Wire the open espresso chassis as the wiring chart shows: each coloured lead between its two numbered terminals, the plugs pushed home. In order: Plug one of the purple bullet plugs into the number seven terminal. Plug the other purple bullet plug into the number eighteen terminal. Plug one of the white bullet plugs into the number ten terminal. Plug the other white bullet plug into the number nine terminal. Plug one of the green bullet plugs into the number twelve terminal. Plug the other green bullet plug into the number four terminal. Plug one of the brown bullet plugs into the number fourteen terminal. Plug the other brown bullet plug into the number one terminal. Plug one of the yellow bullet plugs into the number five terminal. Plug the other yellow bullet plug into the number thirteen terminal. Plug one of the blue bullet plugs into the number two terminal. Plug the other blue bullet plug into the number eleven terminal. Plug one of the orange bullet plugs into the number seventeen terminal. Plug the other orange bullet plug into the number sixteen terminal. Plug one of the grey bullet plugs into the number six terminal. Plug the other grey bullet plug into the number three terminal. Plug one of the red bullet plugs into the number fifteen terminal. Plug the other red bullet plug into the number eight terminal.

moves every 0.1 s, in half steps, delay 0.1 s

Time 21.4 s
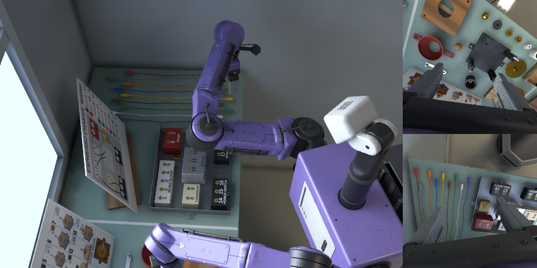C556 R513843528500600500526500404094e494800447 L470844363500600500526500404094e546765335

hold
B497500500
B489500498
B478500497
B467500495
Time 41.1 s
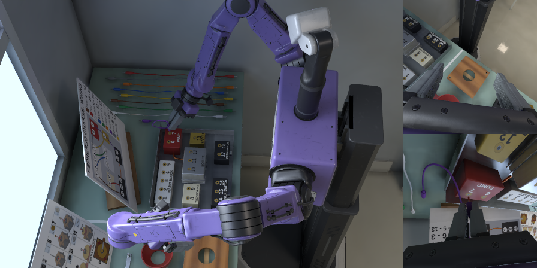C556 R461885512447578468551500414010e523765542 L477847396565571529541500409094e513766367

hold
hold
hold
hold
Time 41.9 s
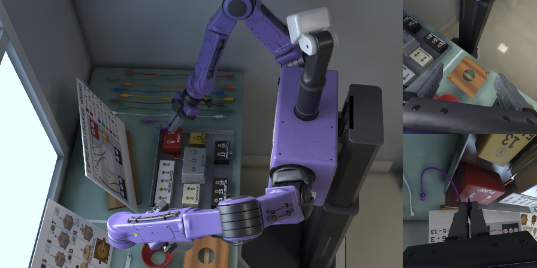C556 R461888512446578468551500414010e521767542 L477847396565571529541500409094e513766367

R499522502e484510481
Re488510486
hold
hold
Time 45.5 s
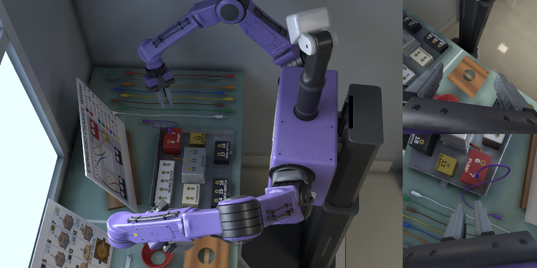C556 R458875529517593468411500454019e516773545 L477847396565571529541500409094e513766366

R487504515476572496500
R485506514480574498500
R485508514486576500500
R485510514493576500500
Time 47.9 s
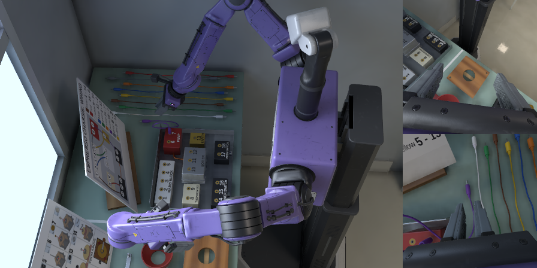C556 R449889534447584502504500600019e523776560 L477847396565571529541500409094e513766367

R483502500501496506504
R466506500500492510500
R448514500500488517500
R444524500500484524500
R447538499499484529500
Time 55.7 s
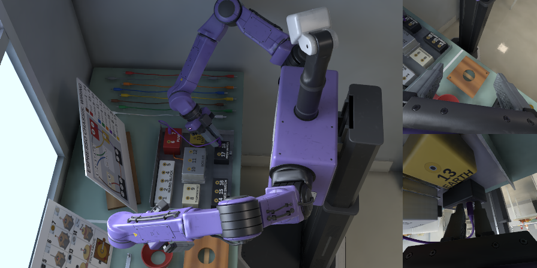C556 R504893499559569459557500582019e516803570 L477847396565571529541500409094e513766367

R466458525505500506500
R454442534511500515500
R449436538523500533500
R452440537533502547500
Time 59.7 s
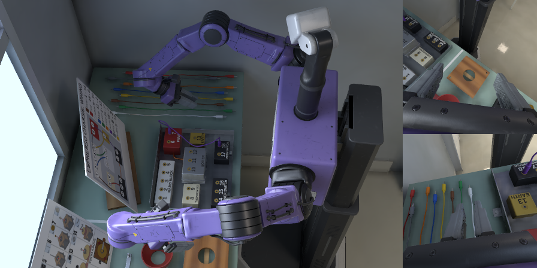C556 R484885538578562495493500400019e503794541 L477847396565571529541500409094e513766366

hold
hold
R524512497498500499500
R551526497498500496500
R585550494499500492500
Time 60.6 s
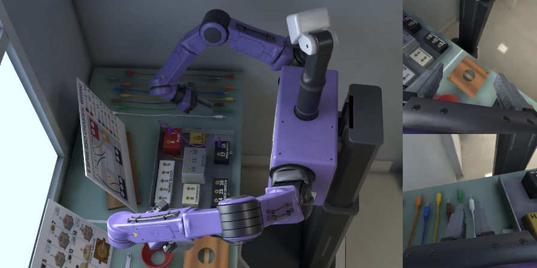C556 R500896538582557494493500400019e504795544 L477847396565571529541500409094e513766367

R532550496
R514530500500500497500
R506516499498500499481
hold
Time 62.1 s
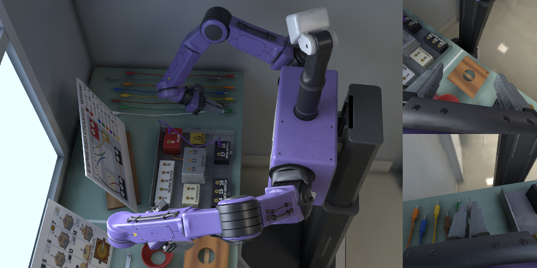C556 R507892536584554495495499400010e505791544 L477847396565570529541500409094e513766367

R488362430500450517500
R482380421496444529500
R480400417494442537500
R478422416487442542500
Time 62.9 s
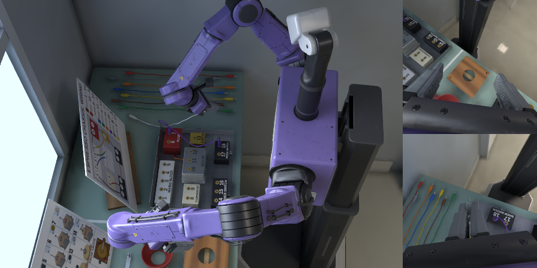C556 R502860514555578530548500412010e525760529 L477847396565570529541500409094e513766367

R473480427466446542500
R472488429461446541500
R471494430459446537500
R471500433456446535500
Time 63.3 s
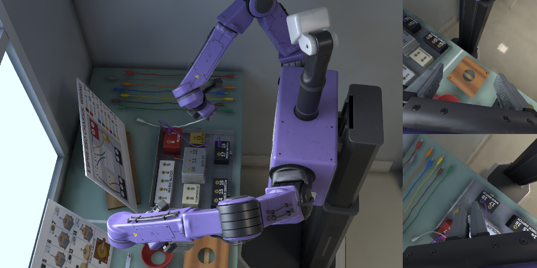C556 R498857504530591528569500427010e533755531 L477847396565570529541500409094e513766367

R469506437454448531500
R468512438450448529500
R468518441448448525500
R467524443446448521500
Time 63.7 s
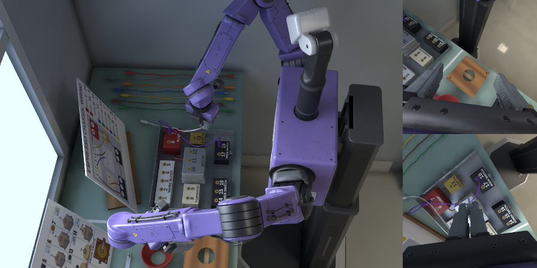C556 R493857492504600508588500453010e536755540 L477847396565570529541500409094e513766367

R463532445446448518500
R462540446444446514500
R461546448444446510500
R459554451445446505500
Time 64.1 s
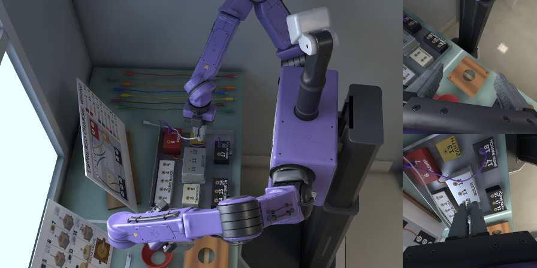C556 R488861483496598480598500480010e531763553 L477847396565571529541500409094e513766366

R457564453447450502500
R460574460458456500500
R465578466471464499500
R477570477483476500500
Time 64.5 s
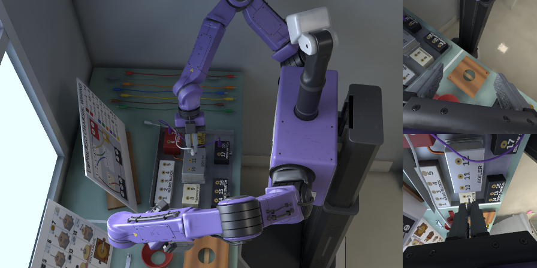C556 R482868476503590456600499505010e520782563 L477847396565571529541500409094e513766366

R487556484
R496536492
hold
hold
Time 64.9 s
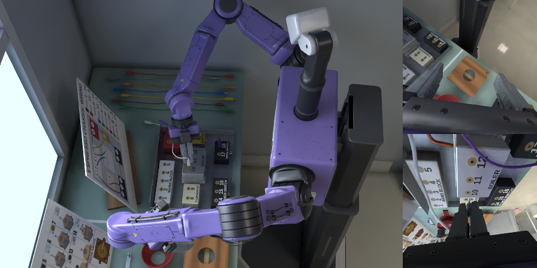C556 R478879472509585448598501518010e514793563 L477847396565571529541500409094e513766367

hold
hold
hold
R499506502500500497500
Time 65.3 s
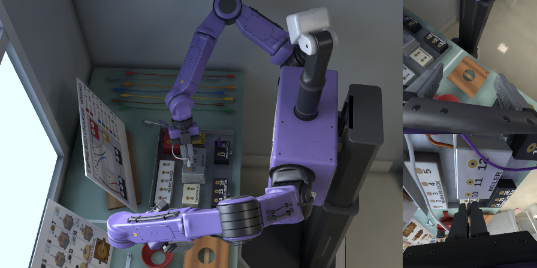C556 R478880472509585448598501519010e513793562 L477847396565571529541500409094e513766367

R499512502
R499520502
R500520500
R500516500
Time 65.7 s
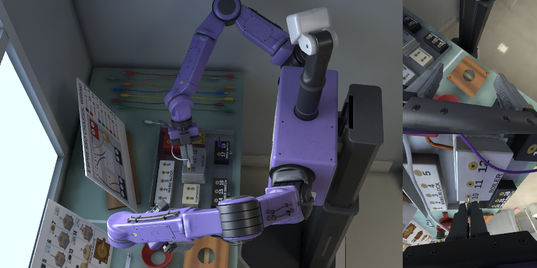C556 R478882472510585448598500519010e513794562 L477847396565571529541500409094e513766367

hold
hold
hold
R500512500
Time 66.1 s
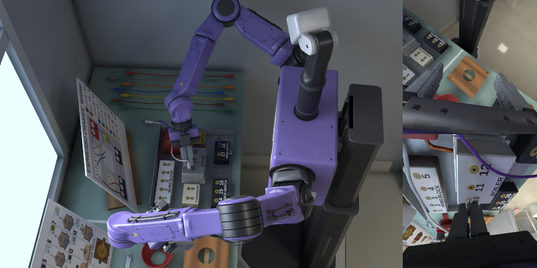C556 R478883472510584447598500518010e512795562 L477847396565571529541500409094e513766367

R500520500
R500526500500500500500
R500526500
hold
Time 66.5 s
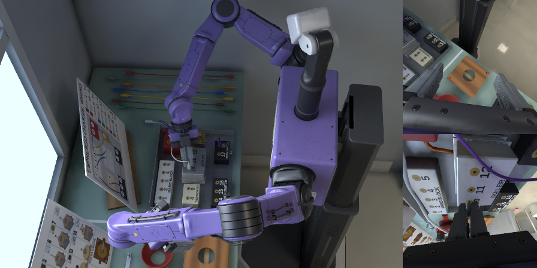C556 R478884472510584447598500519010e512796562 L477847396565571529541500409094e513766367

R500520500
R500514500
hold
hold
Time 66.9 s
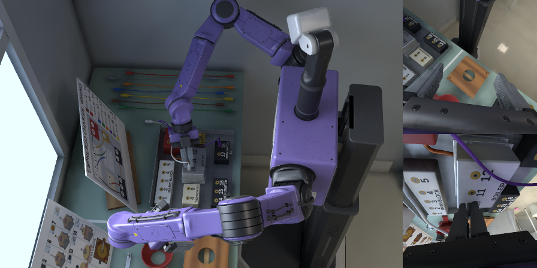C556 R478886472510584446598500519010e512797562 L477847396565571529541500409094e513766367

R500506500501500498500
R500502500500500500510
R500500500500500500509
hold
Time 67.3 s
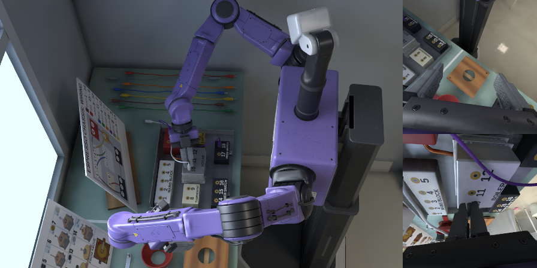C556 R478886472510584446598500519010e512798562 L477847396565571529541500409094e513766367

hold
R500496503
R499488509
R495476518e513482509
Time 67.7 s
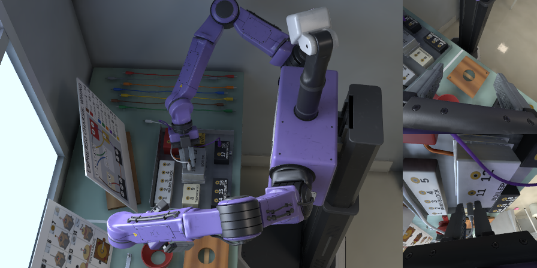C556 R478886472510584446598500519019e512797562 L477847396565571529541500409094e513766367

R488452538
R480430559503498500500
R467412582515492503500
R460406594528482505500
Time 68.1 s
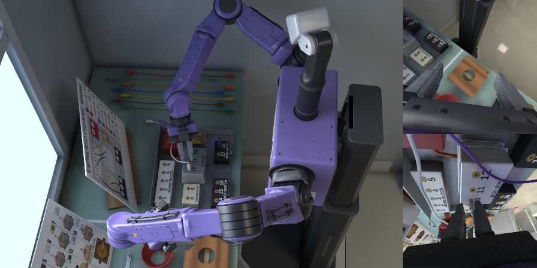C556 R477880477510584447598500519019e515794566 L477847396565570529541500409094e513766367

R456414594542468510500
R455424588548456515500
R458438578552448520500
R460448574553444522500
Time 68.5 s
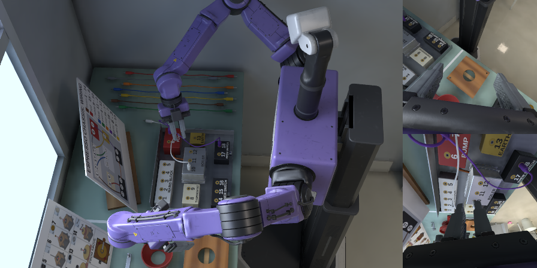C556 R470867491512592463595501532019e520784565 L477847396565571529541500409094e513766367

R463458570550442526500
R466464566548442529500
R465472563545442534500
R466478562542440537500
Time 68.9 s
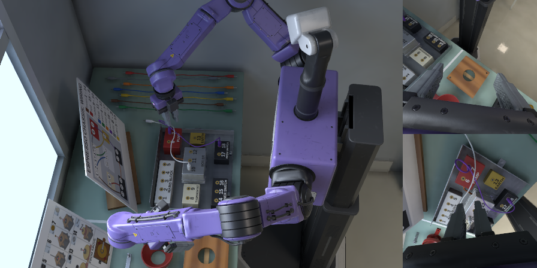C556 R465860500507599488583501555019e521775557 L477847396565570529541500409094e513766367

R468486563538440539500
R471494563534440541500
R474504565531440544500
R476516566527440546500
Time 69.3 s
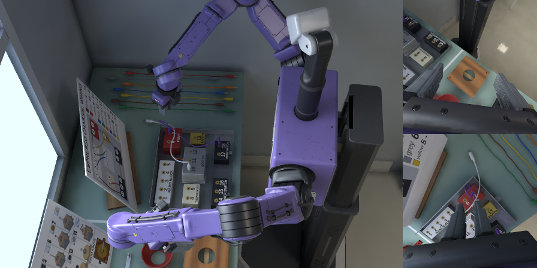C556 R460857510488599509562500579019e526769556 L477847396565570529541500409094e513766367

R477540572522444545500e542496542
R481560575516448540500e531510546
R488570565509462529500e516520540
R495566548e504522530
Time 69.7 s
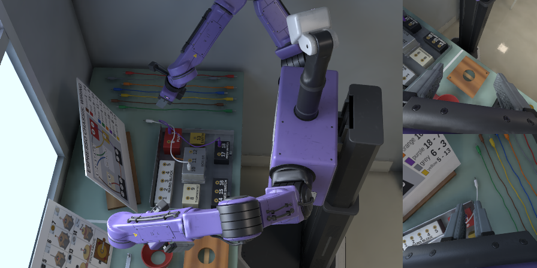C556 R455862523458590514532500595019e532768562 L477847396565570529541500409094e513766367

R499548529
hold
hold
hold
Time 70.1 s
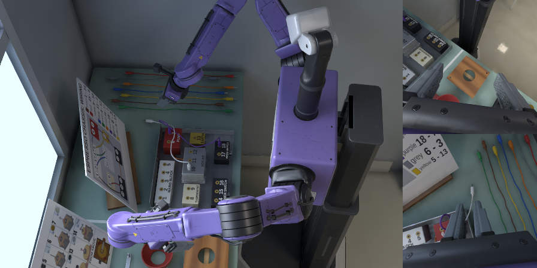C556 R454870529451586511522500597019e532771565 L477847396565571529541500409094e513766367

hold
hold
R481508506501498508507
R463518511504494515500
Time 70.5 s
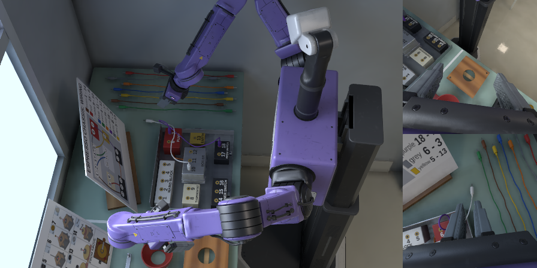C556 R454871529451586511522500598019e532772566 L477847396565571529541500409094e513766367

R447536516504492525500
R444554517505488531500
R448570515506488533500
R455580512505488535500
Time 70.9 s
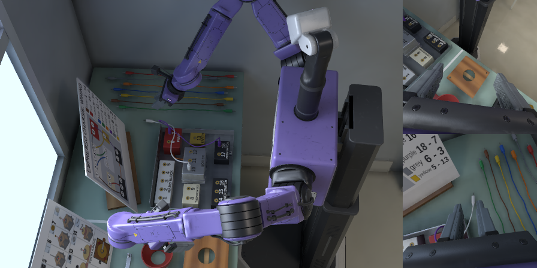C556 R448875531442581511519500598026e528776566 L477847396565571529541500409094e513766367

R461590510505488535500
R468598507503490534500
R474600506502492528500
R482596505502496521500
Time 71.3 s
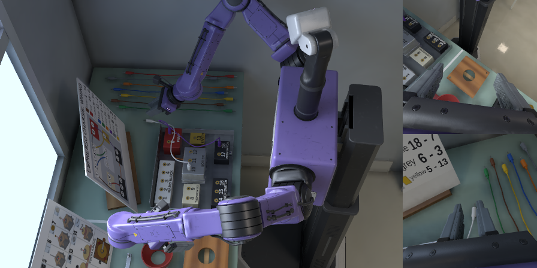C556 R442886533430570510513499599026e521790570 L477847396565571529541500409094e513766367

R489578502501498513500
R494556501
R498534499
R500516500
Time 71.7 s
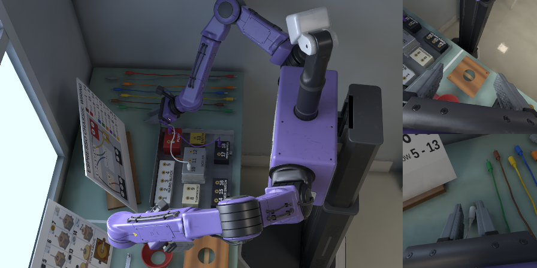C556 R439901533422562509511500599026e516803570 L477847396565571529541500409094e513766367

hold
hold
hold
R500500500499500502474
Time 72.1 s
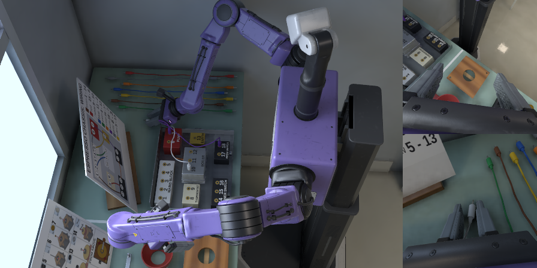C556 R439903533422562509511500599026e516805570 L477847396565571529541500409094e513766367

hold
hold
hold
hold
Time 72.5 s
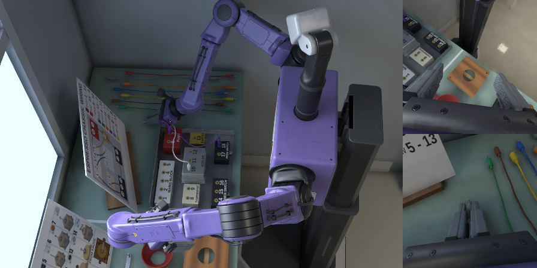C556 R439904533422561508511500599011e516805571 L477847396565571529541500409094e513766367

hold
R499488502
R497470500
R492438497e513452499
R491408491500502500500
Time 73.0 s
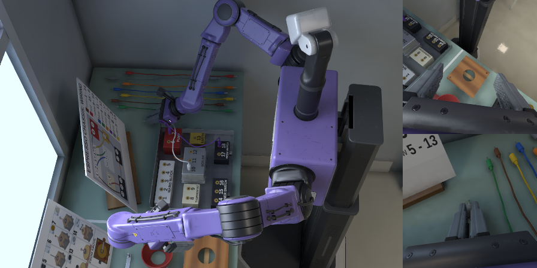C556 R438902533421561508511501599011e516804571 L477847396565570529541500409094e513766367

R494376481500506500500
R499358467501508498500
R507352451501512496500
R517356438500516490500
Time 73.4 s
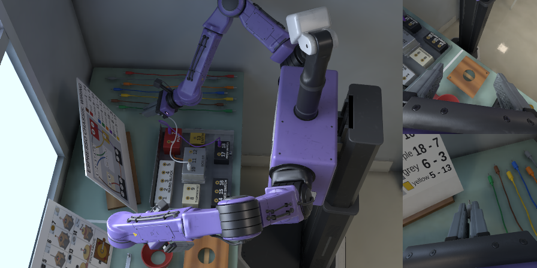C556 R437889532422561509512501599011e520792570 L477847396565570529541500409094e513766367

R525370427497520480500
R532386417495522472500
R540400406492522463500
R546412393488524455500
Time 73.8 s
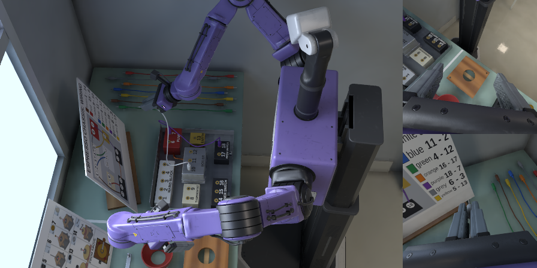C556 R440865521427567516522501598011e524777563 L477847396565570529541500409094e513766367

R556424378484526447500
R564436364478528441500
R571454357473528437500
R575470355468526434500
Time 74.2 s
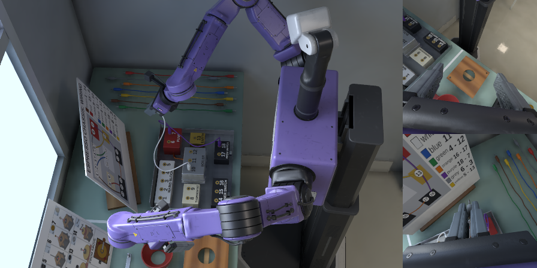C556 R446853507445581520534500594011e524769552 L477847396565571529541500409094e513766367

R576492358467524433500
R575508362464524433500
R574530367461522434500
R573550373460520435500
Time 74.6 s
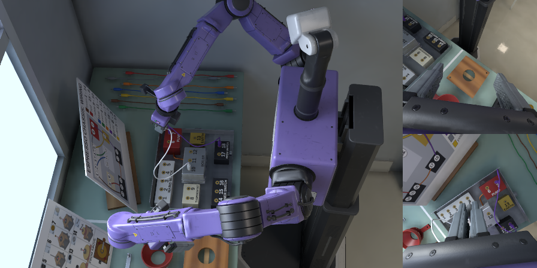C556 R459849483482598510549500587011e517772542 L477847396565571529541500409094e513766367

R571576381457514436500
R567598391458510438500
R558620411461504444500e442622486
R548634431466502451500e450624484
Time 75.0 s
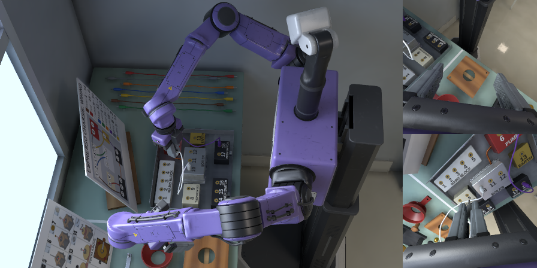C556 R470859464516598490556500583011e507785538 L477847396565571529541500409094e513766367

R534634458475502466500
R522622479
R512594494
R507566500
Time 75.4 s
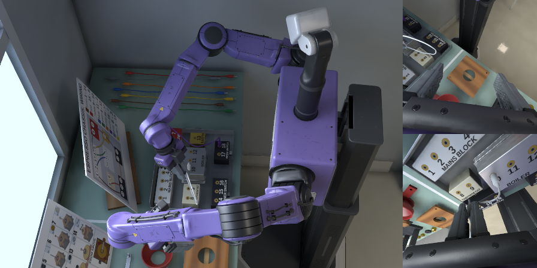C556 R475876456535590476556500583011e500802536 L477847396565571529541500409094e513766367

R503540502
hold
hold
hold
